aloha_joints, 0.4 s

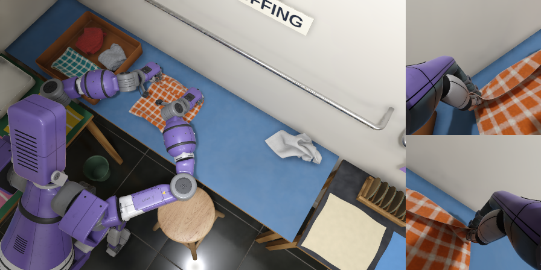R joints 125 48 -82 92 45 -64 59, 714 -230 836, 25 -3 -97, 96 -12 26, 0, tips 15 40 125, 22 51 126, 5 50 126, -13 47 121. L joints 123 12 -78 73 39 -68 58, 732 -35 836, 25 -3 -97, -96 12 -25, 0, tips 16 -40 125, 22 -51 126, 5 -44 124, -12 -47 122. Torso joints 217. Base. Camera 156 -570 2126, 31 16 -93, 49 -87 1
[2.147, 0.212, -1.362, 1.275, 0.681, -1.181, 1.014, 0.00, 0.016, -0.040, 0.125, 0.022, -0.051, 0.126, 0.005, -0.044, 0.124, -0.012, -0.047, 0.122, 2.177, 0.834, -1.428, 1.609, 0.778, -1.124, 1.037, 0.00, 0.015, 0.040, 0.125, 0.022, 0.051, 0.126, 0.005, 0.050, 0.126, -0.013, 0.047, 0.121, 0.217, 0.000, 0.000, 0.000]

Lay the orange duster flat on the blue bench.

[2.117, 0.253, -1.370, 1.390, 0.669, -1.239, 1.064, 0.00, 0.020, -0.077, 0.103, 0.018, -0.026, 0.114, 0.006, -0.036, 0.119, -0.012, -0.047, 0.122, 2.162, 0.885, -1.449, 1.708, 0.775, -1.148, 1.090, 0.00, 0.020, 0.079, 0.103, 0.018, 0.026, 0.113, 0.005, 0.036, 0.119, -0.013, 0.047, 0.122, 0.216, 0.000, 0.000, 0.000]
